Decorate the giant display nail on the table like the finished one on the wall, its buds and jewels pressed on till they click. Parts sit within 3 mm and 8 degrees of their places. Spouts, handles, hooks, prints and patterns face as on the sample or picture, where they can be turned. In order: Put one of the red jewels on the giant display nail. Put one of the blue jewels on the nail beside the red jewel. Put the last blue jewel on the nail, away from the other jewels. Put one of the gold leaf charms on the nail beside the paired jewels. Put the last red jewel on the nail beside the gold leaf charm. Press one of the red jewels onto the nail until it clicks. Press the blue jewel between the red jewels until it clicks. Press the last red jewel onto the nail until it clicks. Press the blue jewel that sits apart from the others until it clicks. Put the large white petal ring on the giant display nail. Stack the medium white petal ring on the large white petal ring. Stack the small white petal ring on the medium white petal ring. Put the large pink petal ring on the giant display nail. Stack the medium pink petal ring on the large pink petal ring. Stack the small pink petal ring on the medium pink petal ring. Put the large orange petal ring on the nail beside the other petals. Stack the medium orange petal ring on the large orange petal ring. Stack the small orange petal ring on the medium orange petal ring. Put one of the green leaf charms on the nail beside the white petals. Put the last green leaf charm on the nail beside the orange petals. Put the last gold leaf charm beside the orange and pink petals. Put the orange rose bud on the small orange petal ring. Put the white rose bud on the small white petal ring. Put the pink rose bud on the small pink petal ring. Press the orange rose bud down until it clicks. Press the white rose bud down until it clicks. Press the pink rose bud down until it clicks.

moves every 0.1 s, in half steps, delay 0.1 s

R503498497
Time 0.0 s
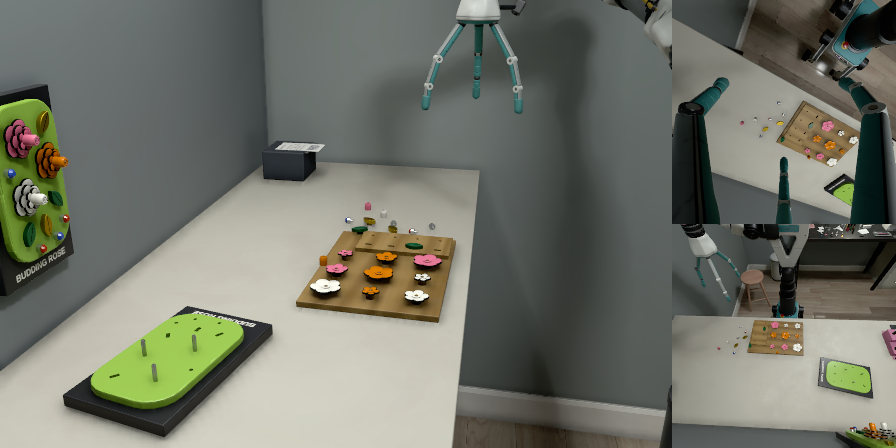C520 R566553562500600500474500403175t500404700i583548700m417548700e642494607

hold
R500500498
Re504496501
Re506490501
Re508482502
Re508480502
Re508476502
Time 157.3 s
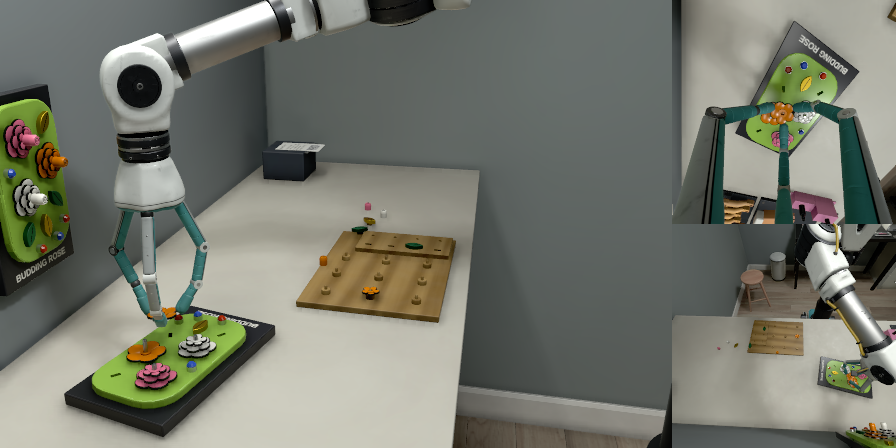C520 R442598435501600500591499458032t500477699i519511699m481511699e520499470

R482514480
R494508491
Rm504498499
hold
hold
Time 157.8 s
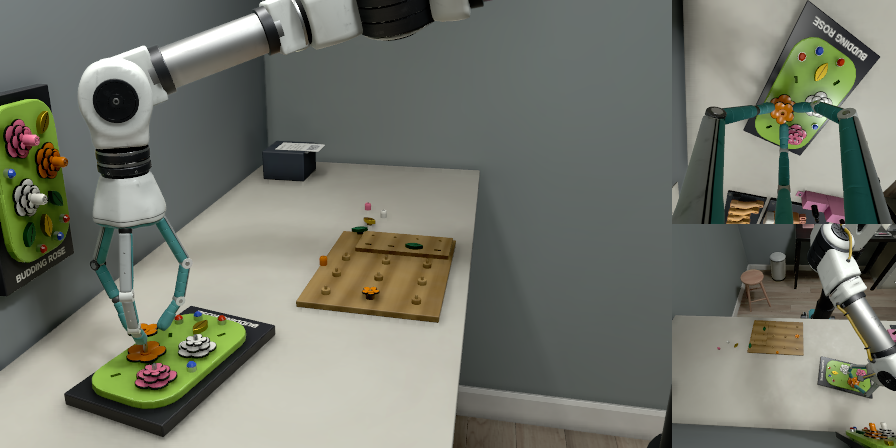C520 R440600433500600500590500456032t500477699i519511699m481511699e519501465

hold
hold
hold
R502496500
hold
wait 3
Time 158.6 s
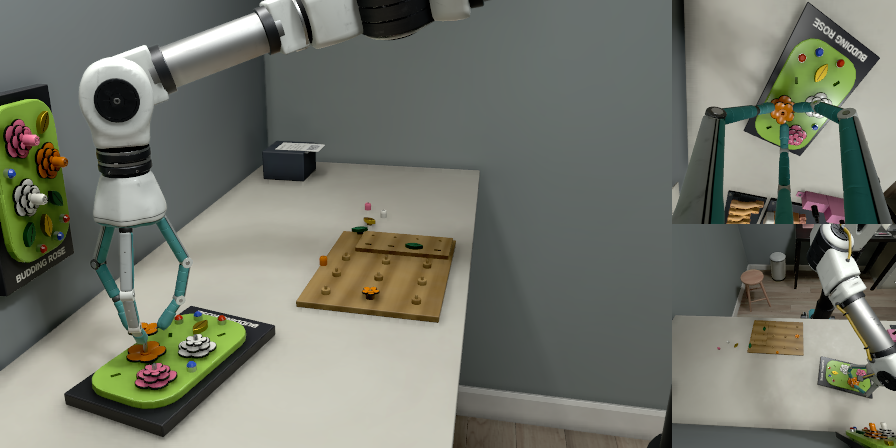C520 R440600433500600500590500456032t500477699i519511699m481511699e519501466

R503502495
R504506493
R504510493
R504510493
R503508495
R503508497
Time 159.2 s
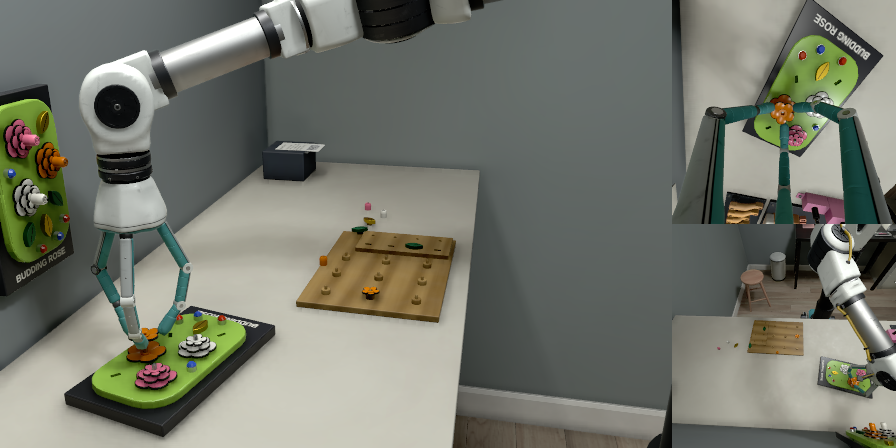C520 R440602432500600500590500456032t500477699i519511699m481511699e519502465

R502510498
R502514498m503496500
R502514498
R503512497t500503499i497498499m502497499
Rt500501500i499499500m501500499
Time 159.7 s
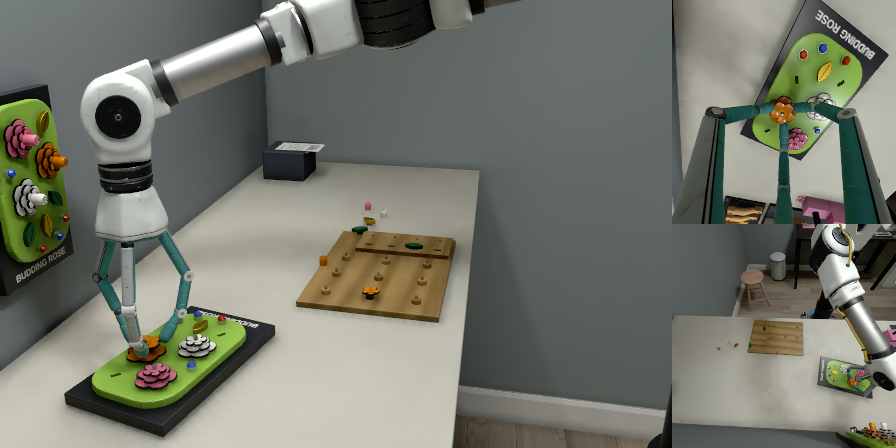C520 R440605432500600500590500456032t500477699i519511699m481511700e519504464

R500502498t500499500i501500500m500501499
Rt500499500i502501500m499501500
Rt500498500i502501500m498501500
Rt500498500i502501500m498501500
Rt500498500i502501500m498501500
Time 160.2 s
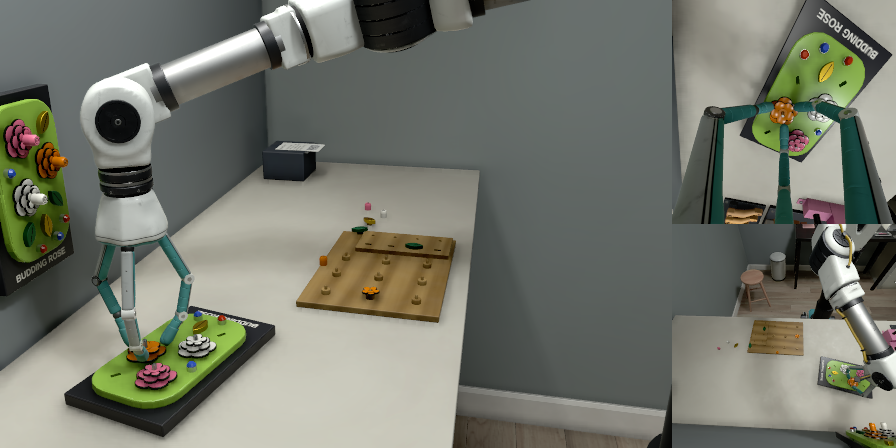C520 R440605432500600500590500456037t500475699i521513699m479513699e519504463

Ri502501500m498501500
Rt500499500i502501500
hold
Rt500499500
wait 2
R503480497
R508460500
R528440514500498500500
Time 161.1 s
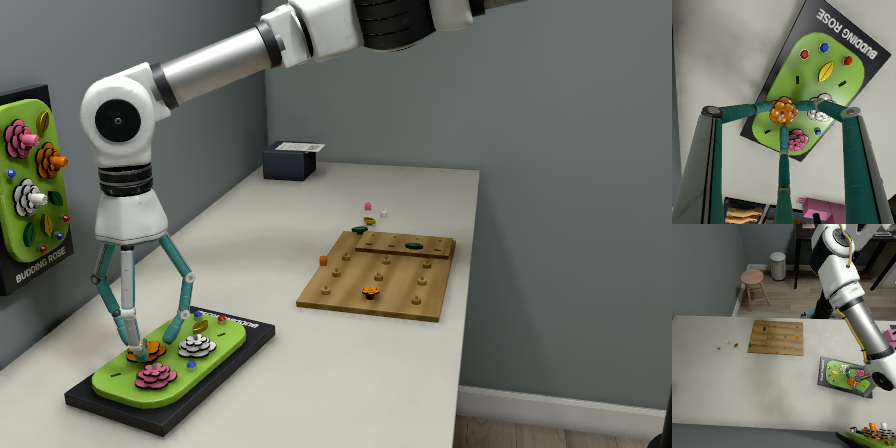C520 R440604432500600500590500456042t500472699i523514699m477514699e519504463

R556432535500496500500t500502500i498499500m501499500
R586444555500494498500t500504500i496497500m503498500
R608462570500494498500t500504500e555446635
R619482575500494498500t500504499i496497499m505497499
R623494577500492498500t500501500i499500500m501500500
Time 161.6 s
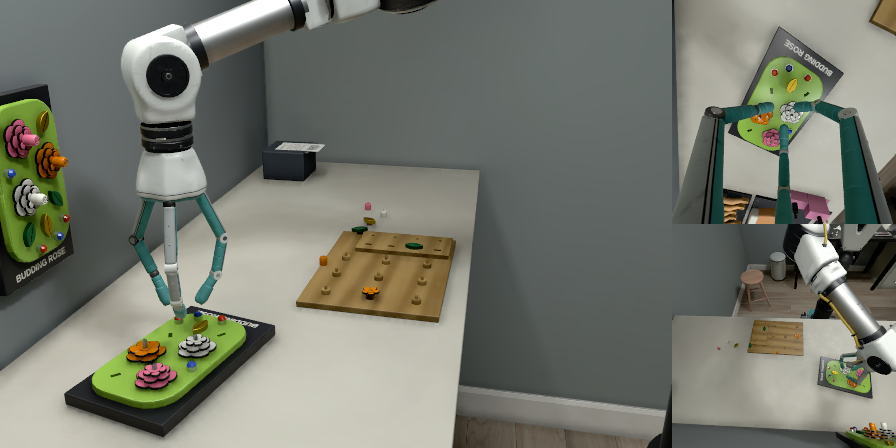C520 R453594441499600500591501459034t500476699i520511699m480512699e525494483

R625500576500492498500t500502500i497498500m503498500
R624504578500492498500t500503499i496498499m503498499
R623502577498492498500t500500501i501500501m499500501
R623504577498492498500t500498501
R623504577500492498500t500498501
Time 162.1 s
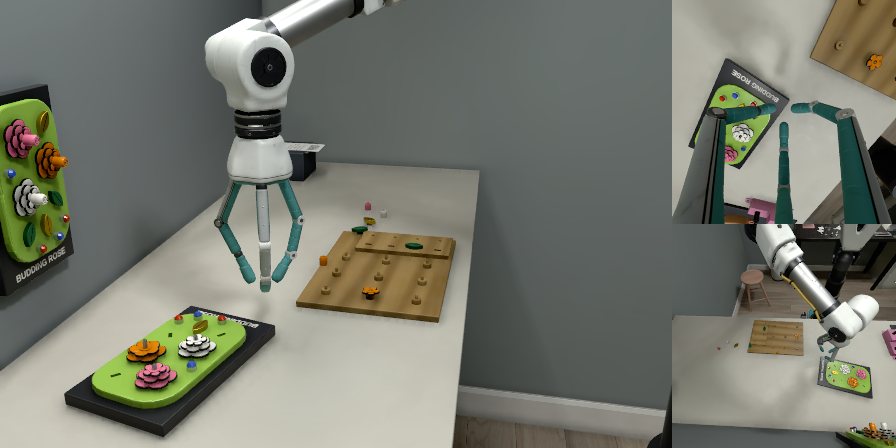C520 R480595459499600500594501465030t500478700i518510700m481511699e545487510

R623504575500492498500i501501500
R623506575500492498500e608490576
R619510575500492498500e608490568
R610516569500494498500
R596522559500494498500
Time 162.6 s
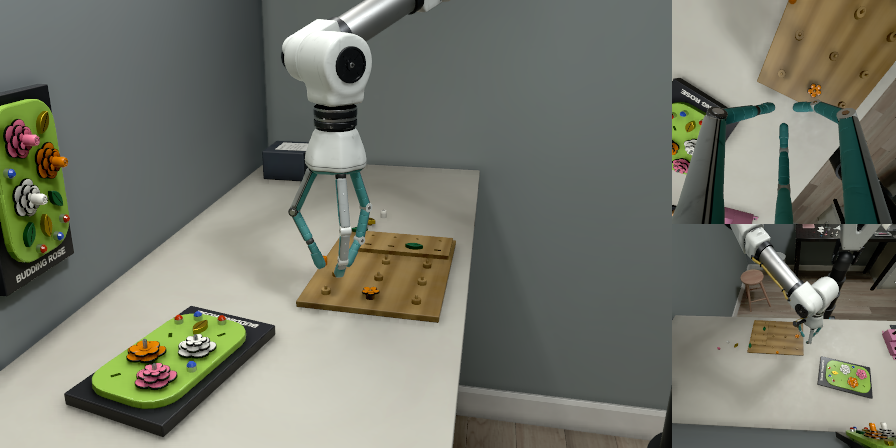C520 R503596474500600500595500469032t500478700i519511700m481511700e563485523

R570524544
R546524526
R522518511500498500500
R510508502
hold
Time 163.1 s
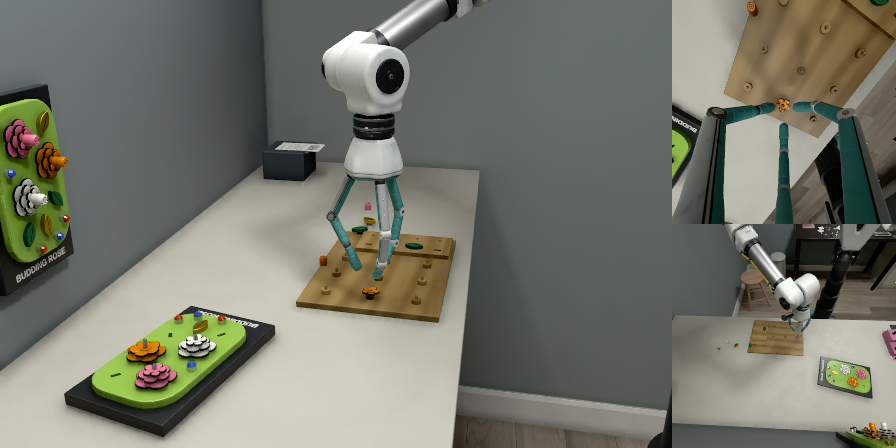C520 R514601481500600500596500472032t500478700i519511700m481511700e576487530

hold
hold
R500498498
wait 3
R500498498
hold
hold
R501512496
R501524496
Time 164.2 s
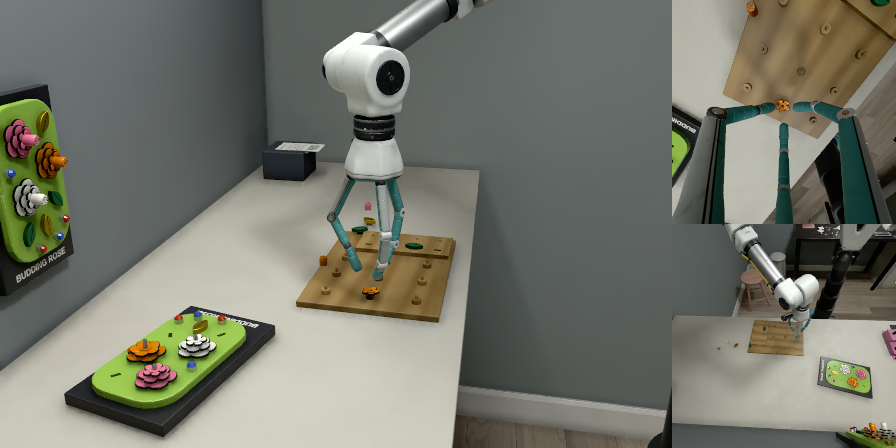C520 R514601481500600500596500472032t500478700i519511700m481511700e576487530

R501536496
R500538498
R500534498
R500530498
R500518498
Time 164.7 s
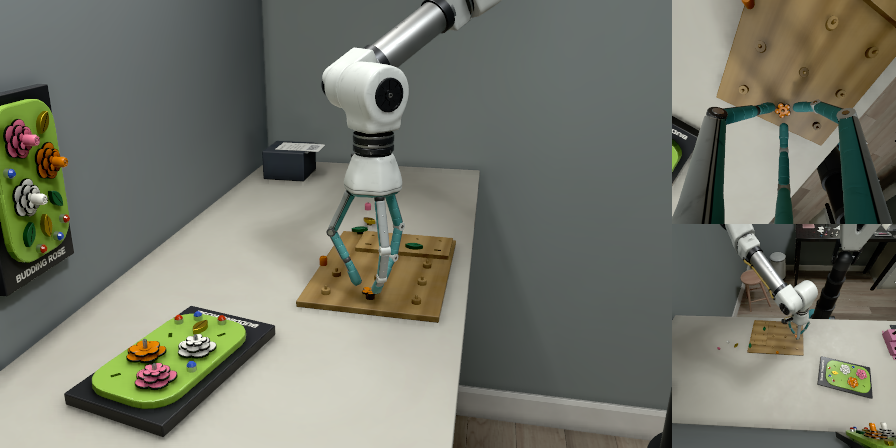C520 R514608481500600500596500472032t500478700i519511700m481511700e574490529

hold
hold
Rt500503500i497498500m503499500
Rt500509500i493496500m508496500
Rt500502499i497498499m503498499
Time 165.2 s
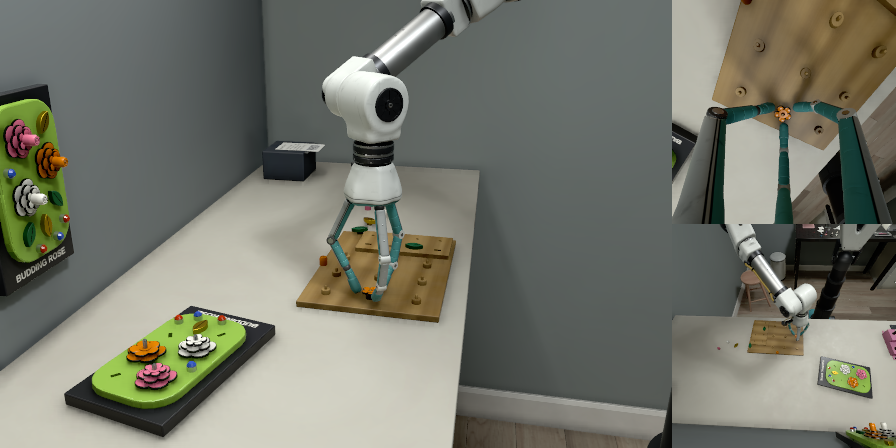C520 R514610481500600500596500472031t500478700i519511700m481511700e573491528

Rt500504499i494497498m506496498
hold
Rt500506499i495497499m506497499
Rm505497499
hold
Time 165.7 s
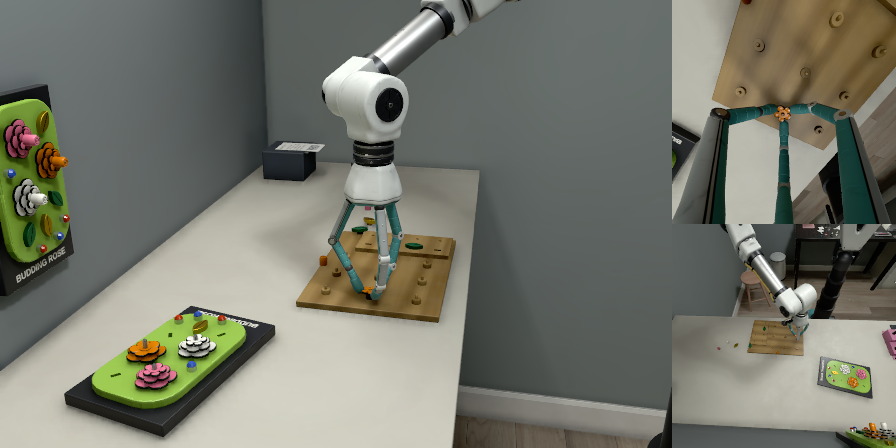C520 R514610481500600500596500472022t500482699i514509699m485509699e573491528

Ri496496499m505496498
hold
hold
R499480496
R493462492500502500500
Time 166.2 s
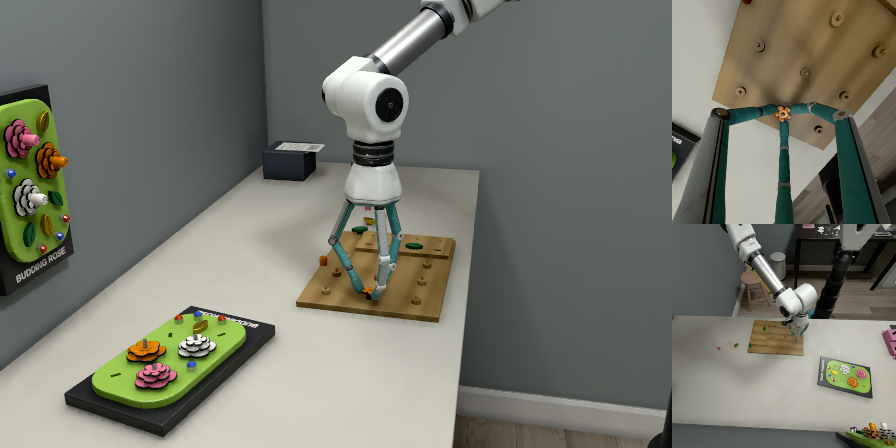C520 R514610481500600500596500472022t500482699i515509700m485509699e573491528

R470444477500510500500e479474491
R441440459500518500500e452480477
R413448438502526500500e421486460
R395462428502532500500e405498447
R388474421500534500500e399506437
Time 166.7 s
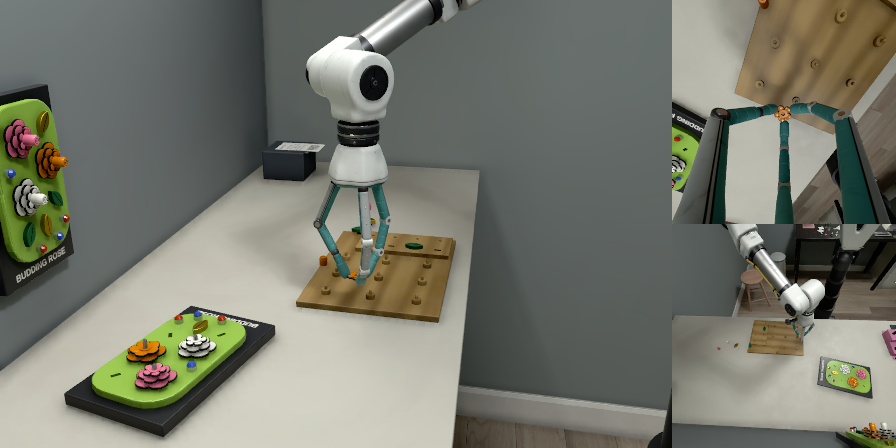C520 R504601475500600500593500462022t500482699i515509700m486509699e563487524

R384482420500536500500i495496498m504495499e399508429
R385486418500536500500e400514421
R384490420500536502500e407514419
R385490418500534502500
R384490420502534502500
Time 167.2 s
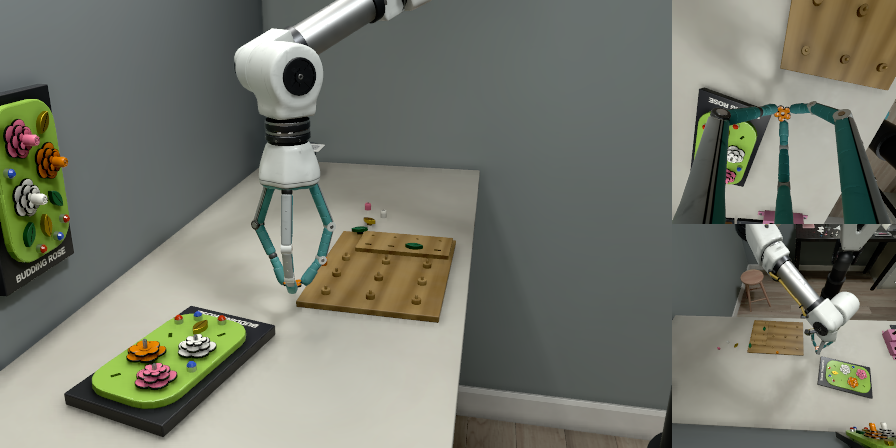C520 R483598461501600500582499442022t500482699i515508699m485508700e546489511

R382488420502534502500
R382490420500536502500
R384494420500536502500
R388498421500536502500
R397502427502532502500
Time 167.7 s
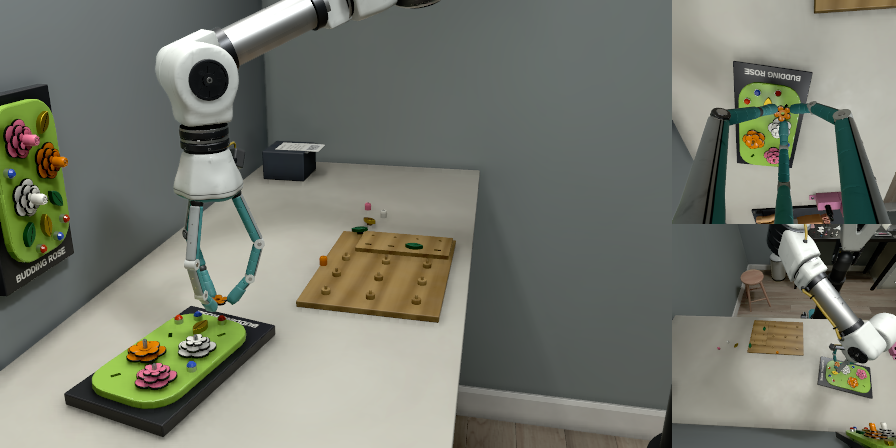C520 R458597445501600500565499424022t500482699i515508699m485508700e529493490

R411510436502528502500
R434516453502520502500
R457520470500512502500
R479514485500506502500
hold
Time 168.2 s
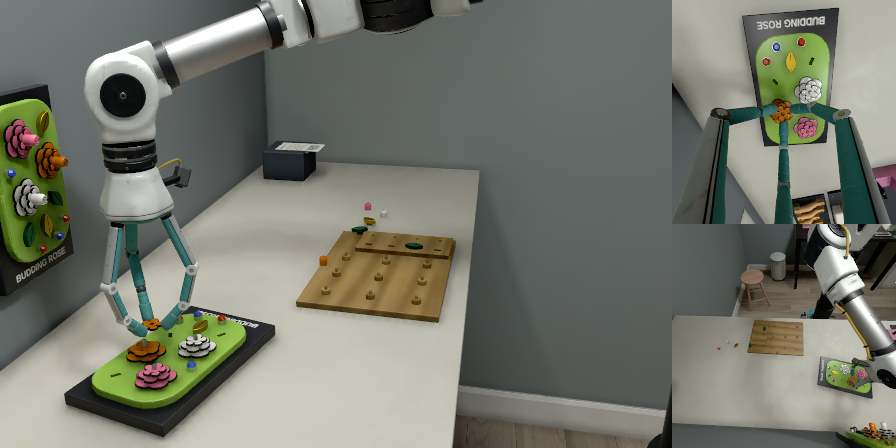C520 R440600433501600500550500413022t500482699i515508699m485508700e519501465

hold
R502498498502500502500
Ri497496499m505496498
hold
hold
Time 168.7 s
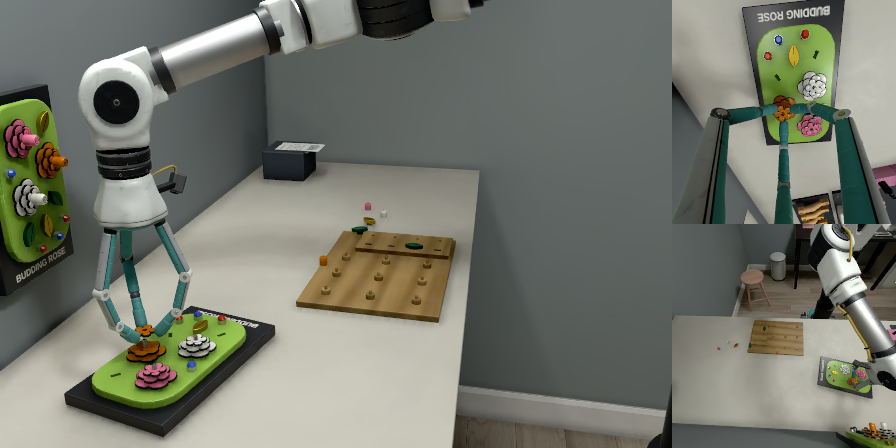C520 R440600433500600500549500413022t500482699i515508699m485508700e519501465

R503500497500498500500
R501504494
R499508494
R499510494
R501508496
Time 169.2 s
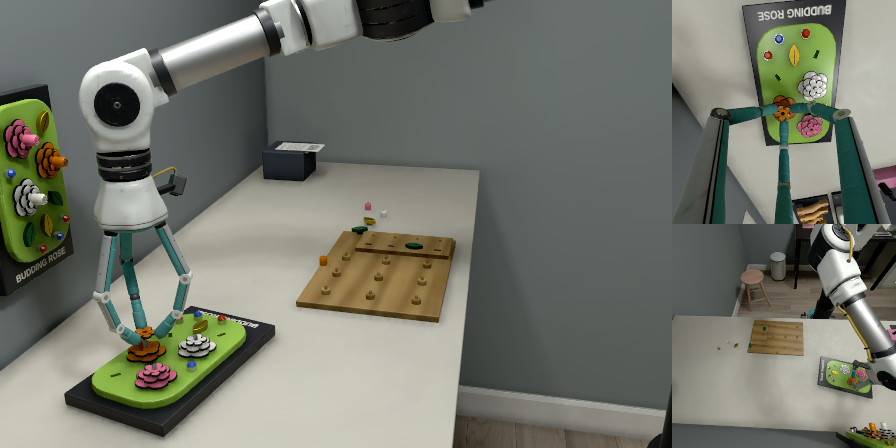C520 R440601432500600500550500414022t500482699i515508700m485508700e519502464

R503508497
R503508497
R503510497t500503499i497497499m503497499
R503508497t500501500i499499500m501499500
R502504498t500499500i501500500m499500500
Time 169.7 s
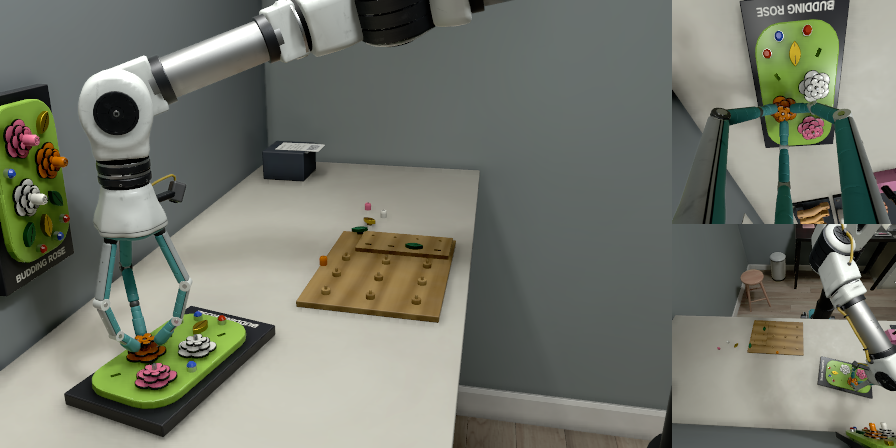C520 R439603432500600500550500413022t500482699i515508700m485509700e519503464

Rt500499500i501501500m499501500
Rt500498500i502501500m498501500
Rt500498500i502501500m498501500
Rt500498500i502501500m498501500
Ri502501500m498501500
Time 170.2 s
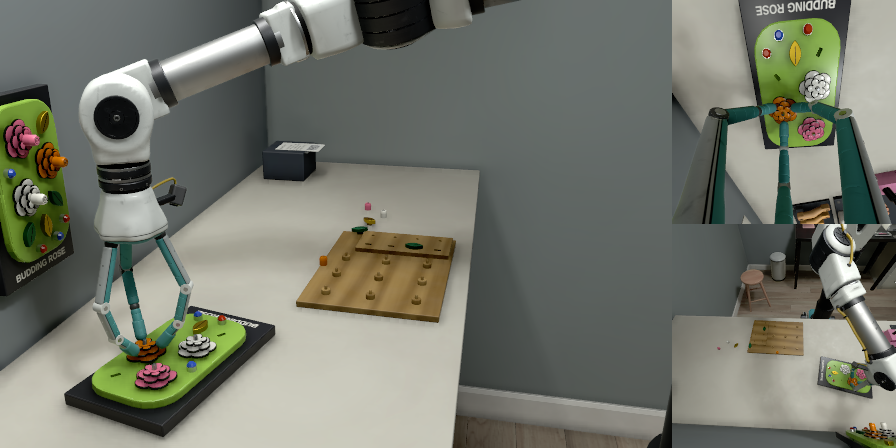C520 R439604432500600500550500413028t500479700i518510700m483510700e519503463

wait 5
R503496497
hold
hold
hold
R504482499
R506468493
R514454472500506500500
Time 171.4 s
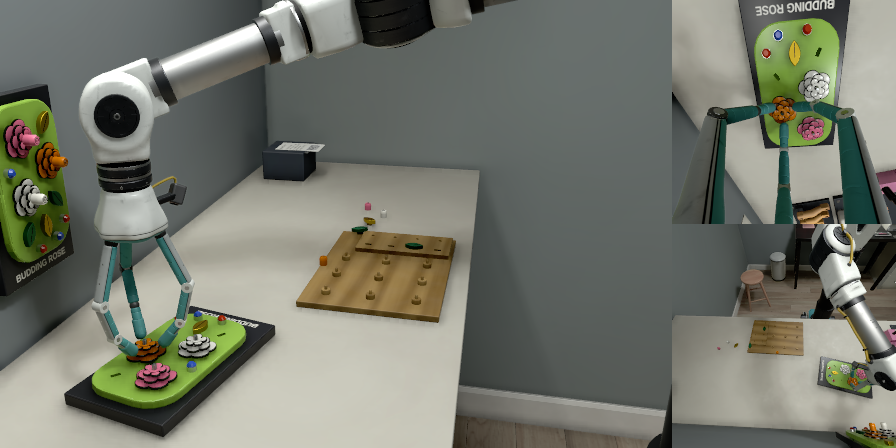C520 R440602432500600500550500413031t500478700i519510700m481511700e519502464

R526456446500514500500
R534470428500520500500
R537490424500522500500
R529508439500518500500
R521516459500512498500
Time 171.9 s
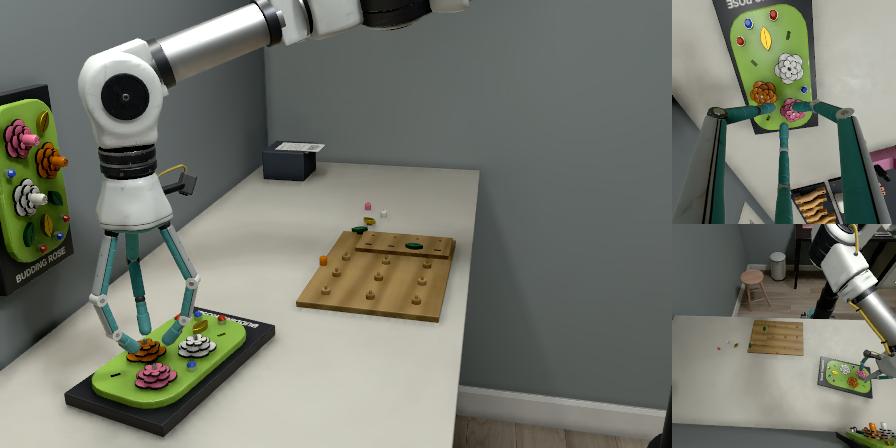C520 R444597421499600500541500409031t500478700i519510700m481511700e519498465

R511514478
hold
hold
hold
R502506498
R502516498
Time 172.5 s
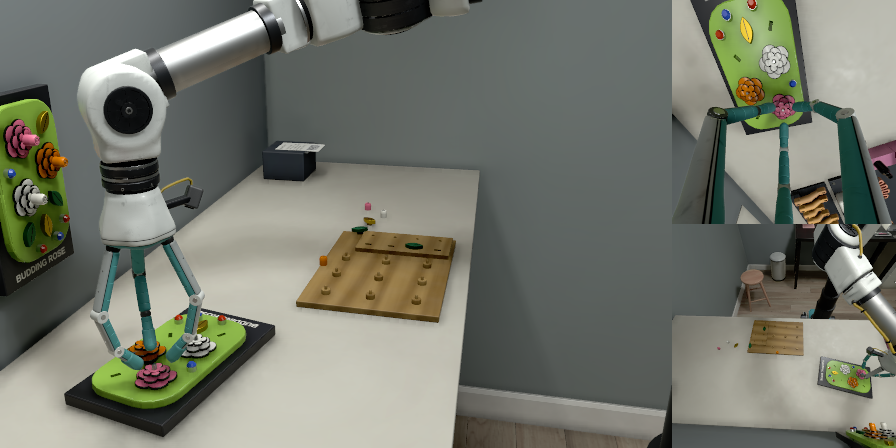C520 R446600418500600500537500407031t500478700i519510700m481511700e518499463

R503522497
R503522497
R503514497500498502500
hold
hold
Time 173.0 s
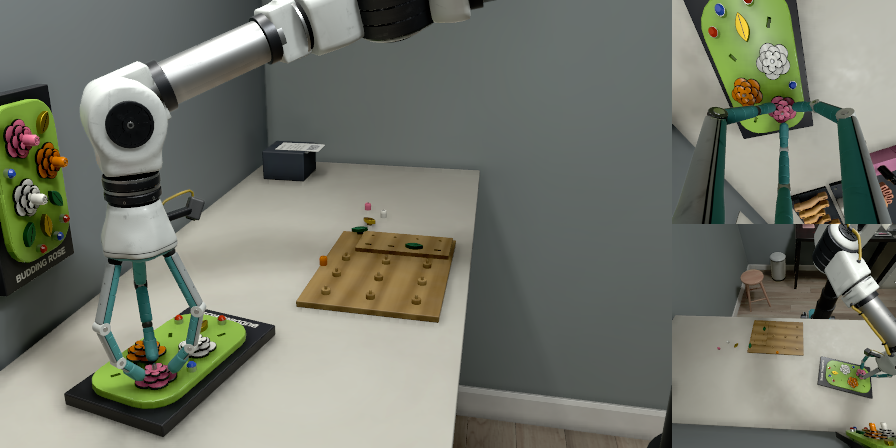C520 R446604417500600500538500407031t500478700i519510700m481511700e518502462

Rt500503500i496499500m504498500
Rt500509500i492496500m508495500
Rt500502499i497499499m503498499
Rt500503499i496497498m504497498
Rt500504499i496497498m505497498
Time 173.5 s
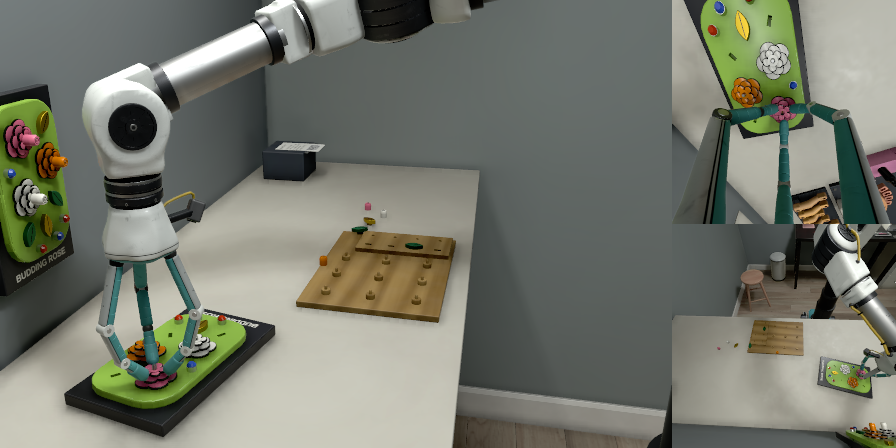C520 R446604418500600500538500408020t500483700i514508700m486508700e518501462

hold
hold
Ri498499500
hold
hold
hold
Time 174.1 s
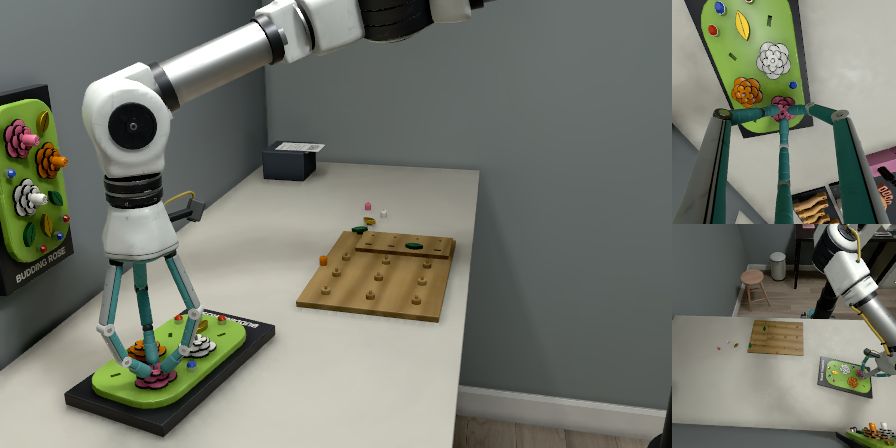C520 R446604417500600500538500408014t500485699i511507699m489507699e518501462

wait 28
R500496498
R500494500
R500494500500494500500
R502494498500488500500
R502496498500486500500
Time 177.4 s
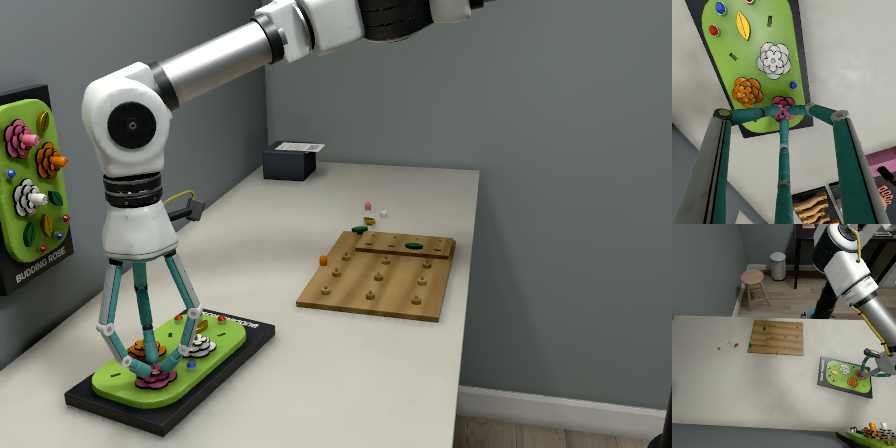C520 R446603418500600500540500408014t500486699i511507699m489507699e518501462

R502496498500486500500
R502498498500490500500
R502500498
Rt500499500i501500500m499500500
Rt500495500i505502500m495502500
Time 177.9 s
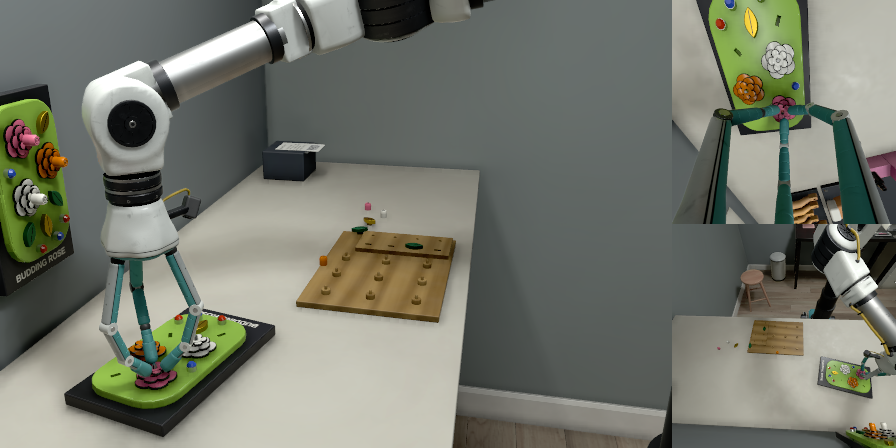C520 R446603418500600500546500411014t500486699i511507699m489507699e518501462

Rt500493501i507504501m493504501
Ri506504501m494504501
Rt500497500
hold
Ri501500500m499500500
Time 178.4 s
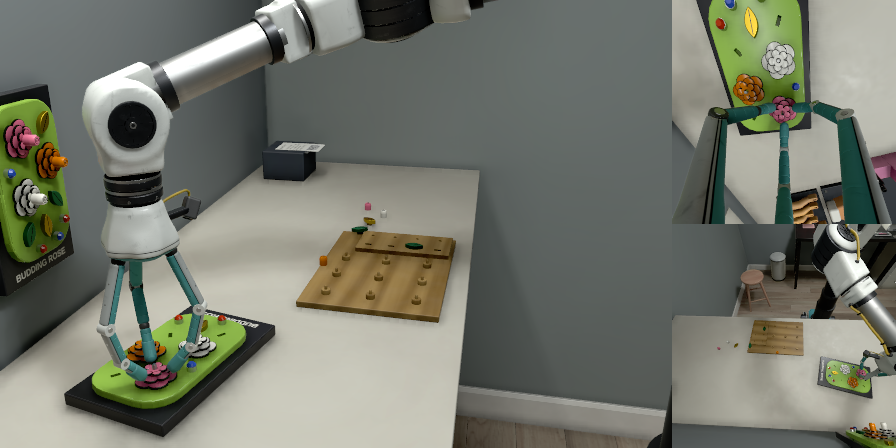C520 R446603418500600500547500411030t500478699i519511700m481511700e518501462

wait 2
R502480498
R507462506
R527446528502498500500
R551444558500496500500i499499500m501499500
R574454585500492500500t500503500i496497499m504497499
R587468600500492498500t500501500i499499500m501500500e552458630
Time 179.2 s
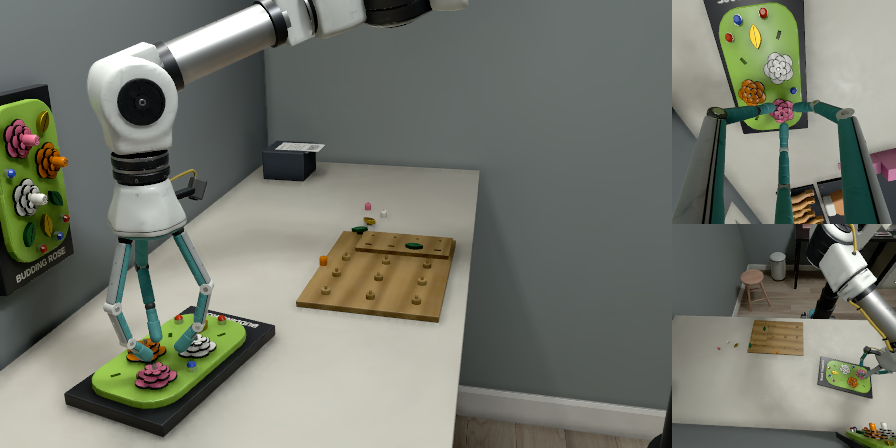C520 R449597421500600500547501412030t500478699i519511700m481511700e520496470

R594484606500490498500t500501500e558464623
R593492608500492498500m499501500
R595498608500492498500
R593498608500492498500
R595500608500490498500
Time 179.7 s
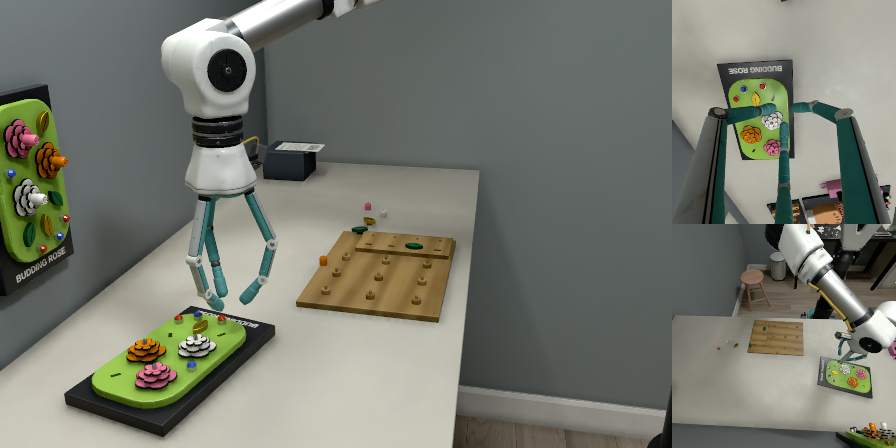C520 R467593443499600500553500415027t500480699i517510700m483510699e532488496

R595500608500490498500
R593500608500490498500
R593500610500492498500
R593500608500492498500e606488580
R595500610500492500500
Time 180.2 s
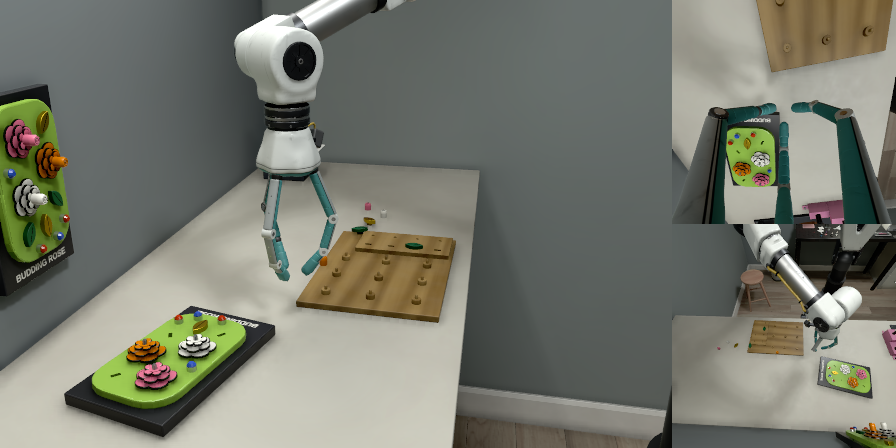C520 R488594468500600500558500419027t500480699i517510700m483510699e556485519

R595498608500490500500
R595498608500490498500
R593500608500490498500
R593500608500492498500e623502545
R593500608500492500500e625500537
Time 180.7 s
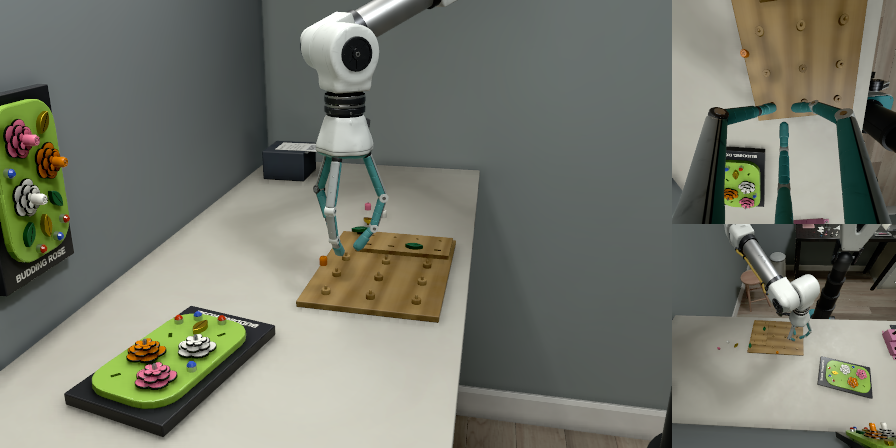C520 R507594491500600500564500423027t500480699i517510700m483510699e581485532

R593500608500492500500
R593504608502492500500
R592506606502492498500
R585510598502492498500
R574516585500492498500
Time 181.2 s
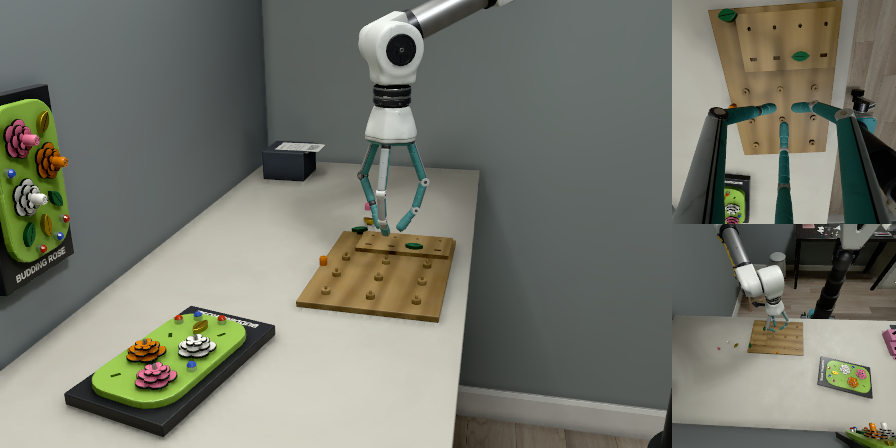C520 R526595513500600500568500427027t500480699i517510700m483510699e606485536

R554522563500494500500
R535524538
R519516518
hold
hold
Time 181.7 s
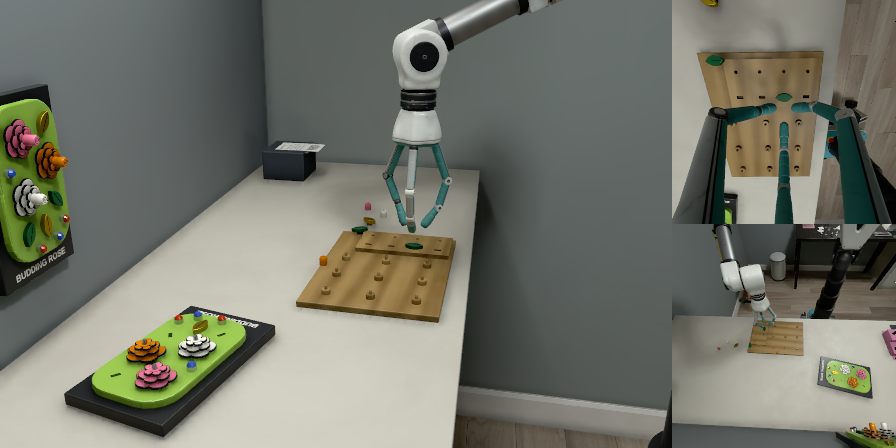C520 R535599523500600500570500429027t500480699i517510700m483510699e614486536

hold
R501498496
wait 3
R499498496
hold
hold
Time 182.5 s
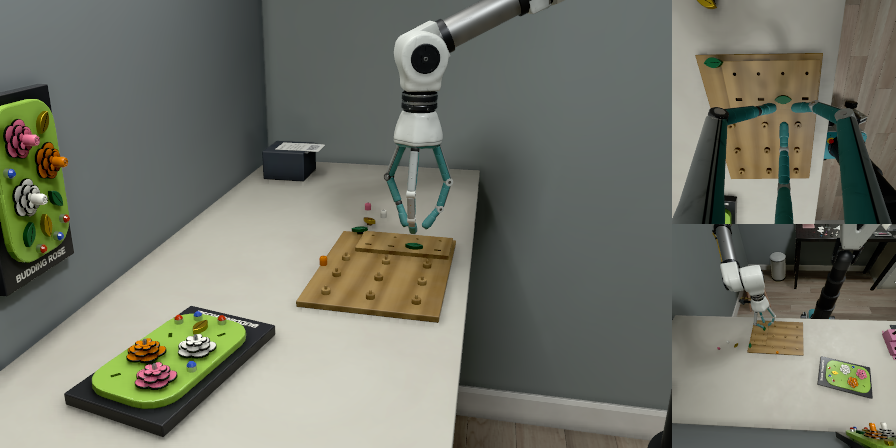C520 R536600524500600500570500429027t500480699i517510700m483510699e614487536

hold
hold
R503510507
R505524513500498500500
R506538518
R505542515
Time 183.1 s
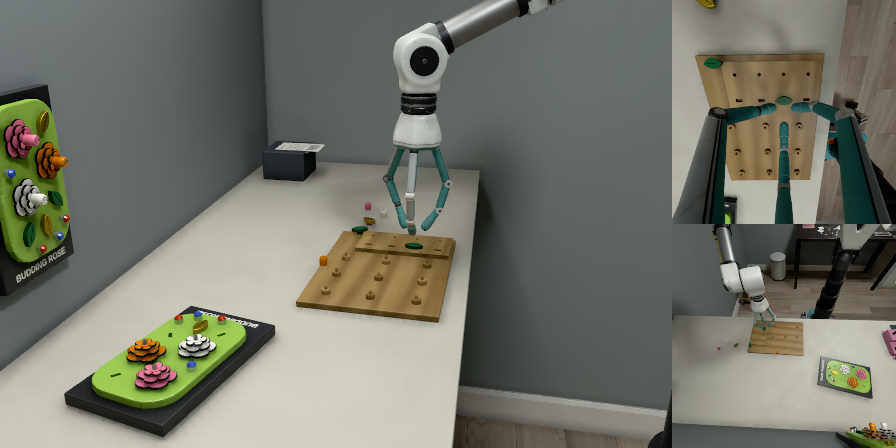C520 R536602525500600500571500429027t500480699i517510700m483510699e613487536

R504538509
R503532503
R502520498
hold
hold
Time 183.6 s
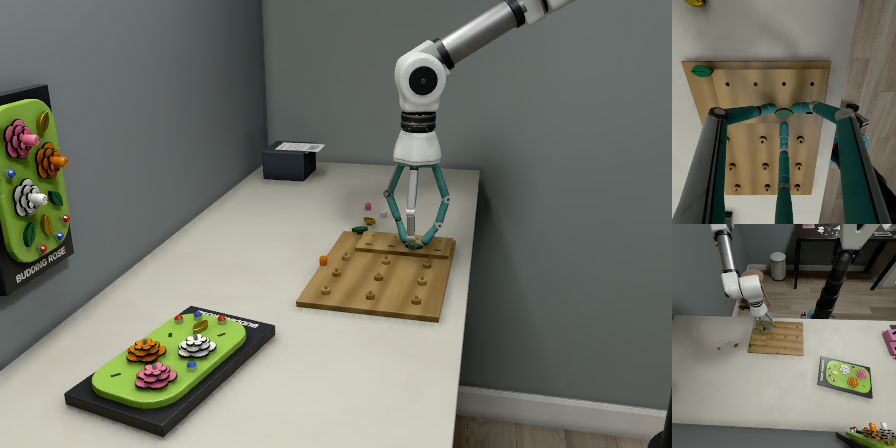C520 R536609527500600500571500430027t500480699i517510700m483510699e611489536

Rt500503500i497499500m502499500
Rt500505500i495498500m504498500
Ri495497500
Rt500505500i496497500m504498500
Rt500501499i498499499m502499499
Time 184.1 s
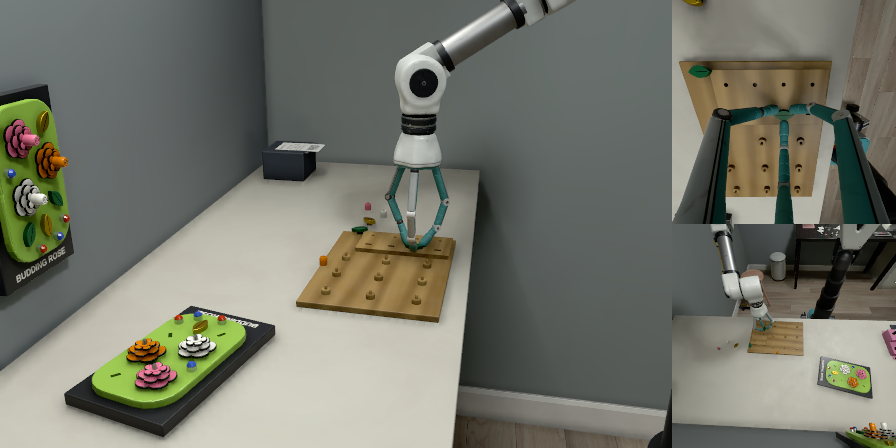C520 R536610527500600500571500429018t500485700i513508700m486508700e611489536

Rt500505498i493496497m507496497
Rt500507497i489494495m510494496
hold
Ri491496497
Ri492496498
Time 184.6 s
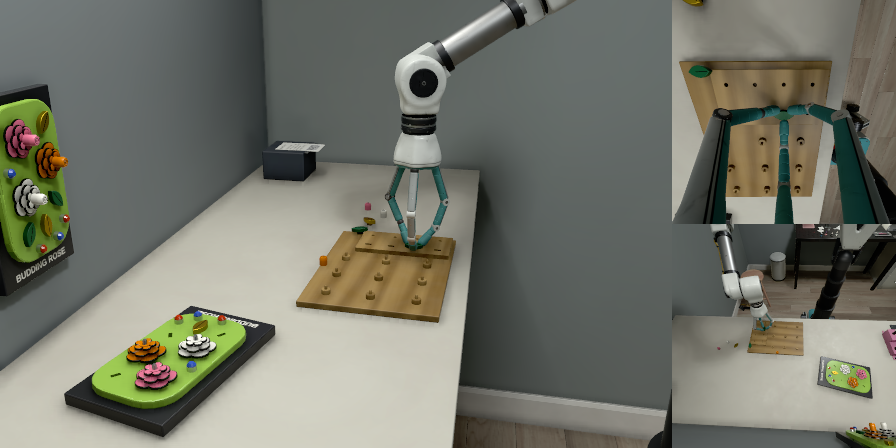C520 R536610527500600500571500429015t500486698i511506698m487508699e611489536

hold
hold
R499480496500498500500
R494462491
R476446468502490500500
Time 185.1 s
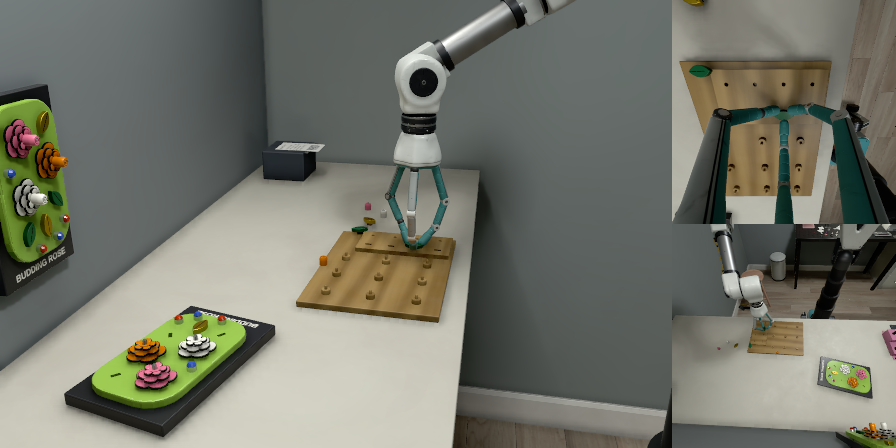C520 R536609527500600500571500430015t500486698i511506699m487508699e611489536

R455442441502482500500
R432452416500474500500
R417466402500470498500e407488494
R412480393500468498500
R409488390500466500500
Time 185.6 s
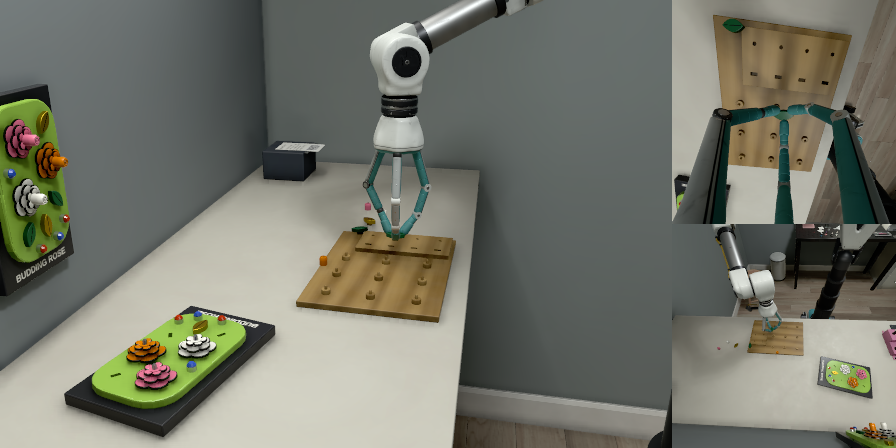C520 R525600514500600500580500441015t500486698i511506699m487508699e604487536

R411492391500466500500
R411494391500466500500i491497497m509493497
R411494391500466500500
R409494389500466502500e381504452
R409496389500466502500
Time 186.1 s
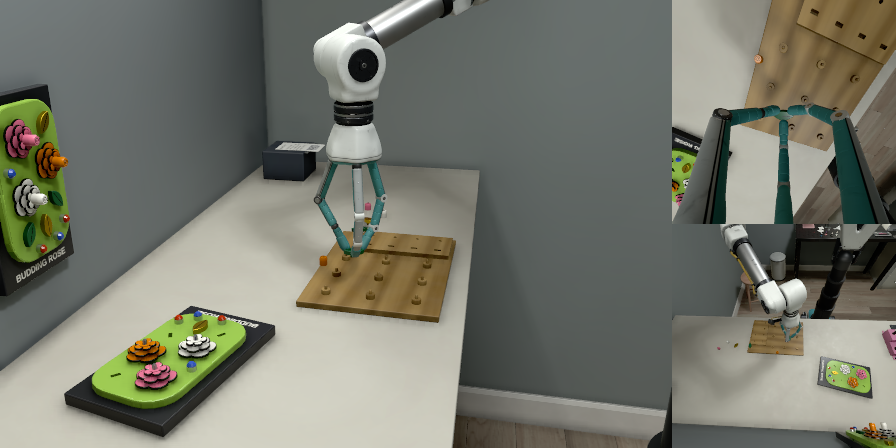C520 R504598490501600500593500464015t500486698i510507699m486507699e574487529

R409496389500466502500i493496497m511494496
R409496390500466502500
R411496391500466502500
R411494391500466502500
R411496391500466500500
